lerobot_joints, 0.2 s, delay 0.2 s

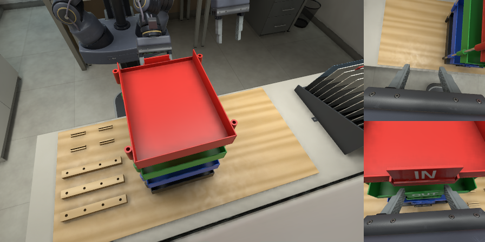R joints -81 58 -55 92 -8 28 48, 529 84 272, 70 -6 -71, -1 -100 8, 79. L joints 5 7 -2 91 -18 55 -4, 505 343 352, 42 0 -91, 1 -100 0, 60. Torso joints 587. Base. Camera 1012 9 749, -50 17 -85, 29 96 3
{"right_j1.pos": -80.8, "right_j2.pos": 57.7, "right_j3.pos": -54.9, "right_j4.pos": 92.4, "right_j5.pos": -8.1, "right_j6.pos": 27.8, "right_j7.pos": 47.7, "right_grip.pos": 72, "left_j1.pos": 4.9, "left_j2.pos": 7.3, "left_j3.pos": -2.3, "left_j4.pos": 91.1, "left_j5.pos": -18.2, "left_j6.pos": 54.7, "left_j7.pos": -4.2, "left_grip.pos": 54, "t1.pos": 587.0, "forward.pos": 0.0, "left.pos": 0.0, "turn_left.pos": 0.0}

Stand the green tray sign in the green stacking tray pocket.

{"right_j1.pos": -80.6, "right_j2.pos": 58.8, "right_j3.pos": -54.5, "right_j4.pos": 92.3, "right_j5.pos": -7.9, "right_j6.pos": 27.1, "right_j7.pos": 48.3, "right_grip.pos": 68, "left_j1.pos": 4.9, "left_j2.pos": 7.3, "left_j3.pos": -2.3, "left_j4.pos": 91.1, "left_j5.pos": -18.2, "left_j6.pos": 54.7, "left_j7.pos": -4.2, "left_grip.pos": 54, "t1.pos": 587.0, "forward.pos": 0.2, "left.pos": 0.1, "turn_left.pos": 0.0}
